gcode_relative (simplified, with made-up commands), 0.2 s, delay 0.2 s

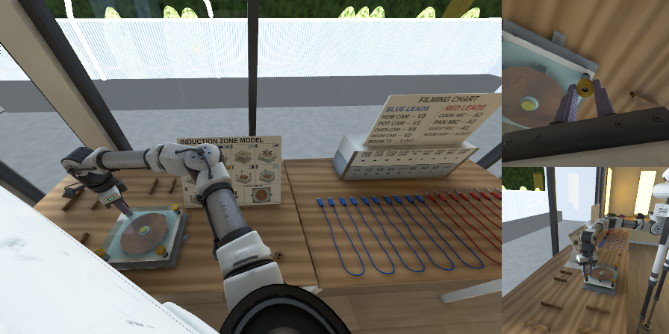R 357 612 102, -1 0 -100, 38 92 -1, 25. Base. Camera 245 36 632, 66 32 -68, 44 -90 0

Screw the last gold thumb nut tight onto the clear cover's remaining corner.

G91 G1 X-0.6 Y0.4 Z-0.1 A0.0 B0.0 C-23.7 S20.9
